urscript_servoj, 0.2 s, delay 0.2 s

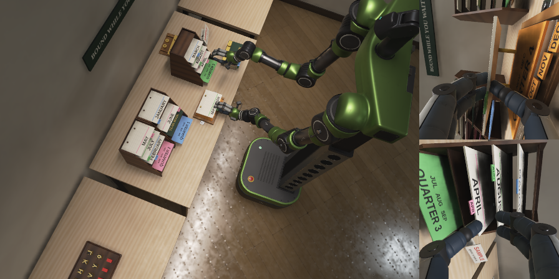R joints 7 3 91 2 -69 -5, 652 -274 171, 91 -3 -42, 42 -2 91, 18, tips 0 -18 145, 12 17 146, -12 17 146. L joints -45 6 48 -77 -35 103, 545 -27 67, 100 -4 8, 8 0 -100, 0, tips 0 8 144, 12 -7 146, -12 -7 146. Torso joints 816. Base. Camera 434 808 1723, 5 -35 -94, -94 -32 7
servoj([0.1190, 0.0488, 1.5871, 0.0415, -1.1957, -0.0924]) # right
rq_move(219) # right
set_thumb([0.000, -0.018, 0.145]) # right
set_index([0.012, 0.017, 0.146]) # right
set_middle([-0.012, 0.017, 0.146]) # right
servoj([-0.7914, 0.1079, 0.8447, -1.3461, -0.6073, 1.7984]) # left
rq_move(255) # left
set_thumb([0.000, 0.008, 0.144]) # left
set_index([0.012, -0.007, 0.146]) # left
set_middle([-0.012, -0.007, 0.146]) # left
set_torso([0.816])
set_base([0.000, 0.000, 0.0000])

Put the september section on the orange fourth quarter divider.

servoj([0.1153, 0.0770, 1.5476, 0.0400, -1.1844, -0.0890]) # right
rq_move(218) # right
set_middle([-0.012, 0.018, 0.146]) # right
servoj([-0.7842, 0.0969, 0.8806, -1.2552, -0.6021, 1.7062]) # left
set_thumb([0.000, -0.011, 0.135]) # left
set_index([0.012, 0.010, 0.137]) # left
set_middle([-0.012, 0.010, 0.137]) # left
set_base([0.000, 0.000, -0.0001])
